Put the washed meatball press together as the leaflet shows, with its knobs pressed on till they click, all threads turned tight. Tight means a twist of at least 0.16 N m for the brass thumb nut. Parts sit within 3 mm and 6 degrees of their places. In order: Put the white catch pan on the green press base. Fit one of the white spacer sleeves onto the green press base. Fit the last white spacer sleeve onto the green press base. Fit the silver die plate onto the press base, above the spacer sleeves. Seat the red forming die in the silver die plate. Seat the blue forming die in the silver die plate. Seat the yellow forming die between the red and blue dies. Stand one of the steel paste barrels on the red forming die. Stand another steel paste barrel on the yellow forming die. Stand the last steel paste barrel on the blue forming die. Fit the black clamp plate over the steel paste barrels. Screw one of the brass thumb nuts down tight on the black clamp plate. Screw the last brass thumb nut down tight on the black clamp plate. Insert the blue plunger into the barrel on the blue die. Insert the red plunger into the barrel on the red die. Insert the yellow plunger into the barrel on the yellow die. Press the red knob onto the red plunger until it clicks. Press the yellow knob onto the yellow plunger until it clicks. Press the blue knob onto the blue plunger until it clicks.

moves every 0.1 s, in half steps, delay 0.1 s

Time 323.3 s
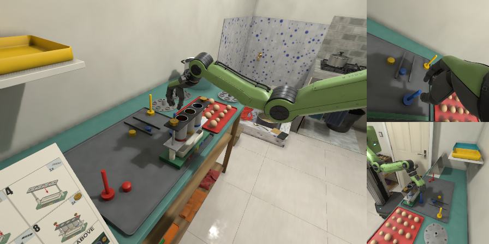C533 R500598430500600500434500575028t515525624i524568625m506569625r490540566e581564379

hold
hold
R503514500
R503530500
R502540501500498500500
R500538500
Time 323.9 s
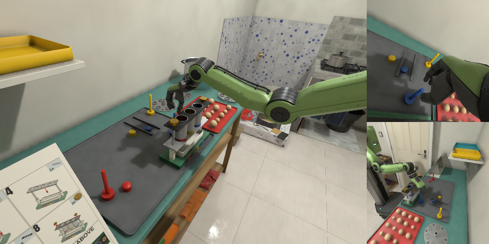C533 R500602430500600500434500575028t515525624i524568625m506569625r490540566e582565379

R500532500
R501524498
R500512500
hold
hold
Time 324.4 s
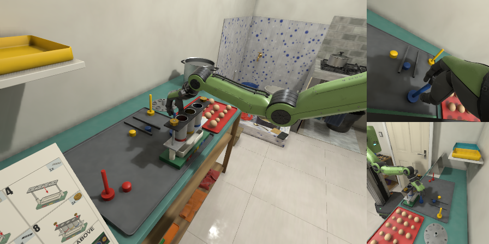C533 R500609430500600500434500575028t515525624i524568625m506569625r490540566e582566378

hold
Rt500504500i500497500m500495500
Rt500505500i500496500
Ri500496500m500494500
Rt500504500i500496500m500494500
Rt500503500i500496500m500494500
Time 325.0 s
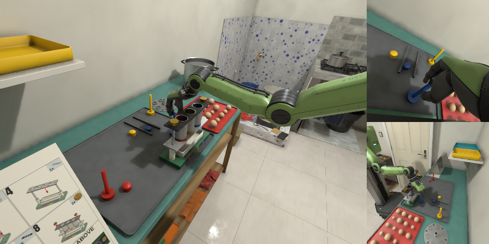C533 R500609430500600500434500575019t515530624i524564625m506563626r490540566e582566378

Rt500503500i500496500m500494500
Rt500504500i500495500m500494499
Rt500504500i500495500m500494499
Rt500504500i500495500m500495500
Rt500499500i500495500m500501500
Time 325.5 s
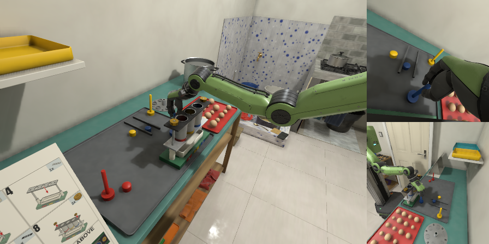C533 R500609430500600500434500575007t515534624i524557625m506555625r490540566e582566378

Ri500495500m500501500
Rt500503499i500499499m500498499
Rt501509498i499499499m500495499r500501499
Rr500500497
hold
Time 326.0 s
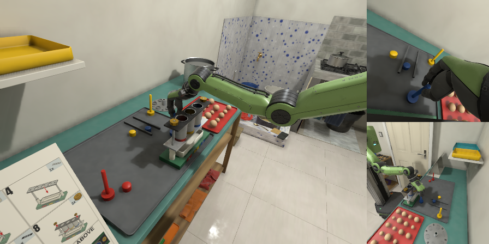C533 R500609430500600500434500575005t515535624i524555625m506554626r490540565e582566378

Rt500507498i499497499r500500497
Rr500500497
Rr500500497
hold
R498498499i500497499m499496498r500501498
R498484499
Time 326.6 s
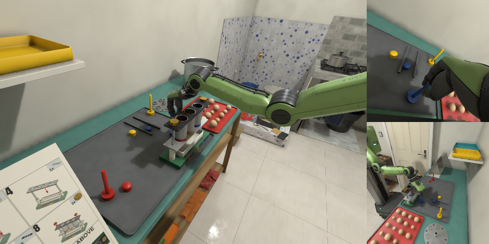C533 R500609430500600500434500575004t516535624i523556625m507553626r490540560e582566378

R500464500
R500440500500502500500
R500424500500502500500
R500408500500502500500
R500398500500502500500
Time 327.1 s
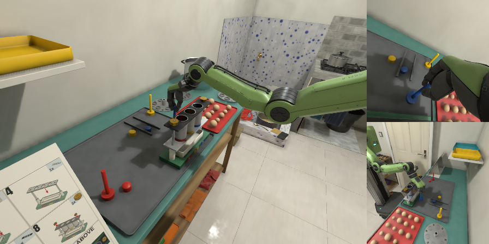C533 R500598430500600500434500575004t516536624i524556625m506553625r490541559e581564379

R500392500
R501390498
R512394497500502500500t499506499r500501499
R530404493498506499500
R555430486498512499500
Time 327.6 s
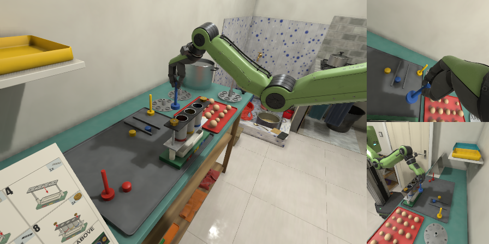C533 R501571429500600500436500576004t516536624i524556626m506553625r490541559e577555382

R571460478498518499500t499507498i499496499
R575486474500518500500
R568496473500516500500t500508497i499495498m500496498r500501499
R554502475500512500500r500501498
R542504481498510499500
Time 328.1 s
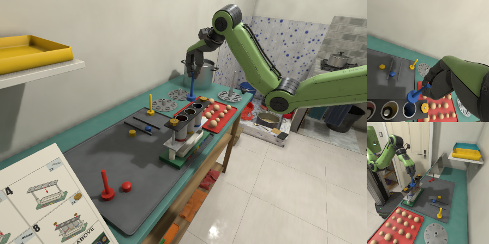C533 R519561424499600500447499585003t515536624i524555625m506553625r490543558e585562386

R524504488
Rt500505498i499497499m500497498
R500500500r500499501
Rm500497499
Rm500498499r500499502
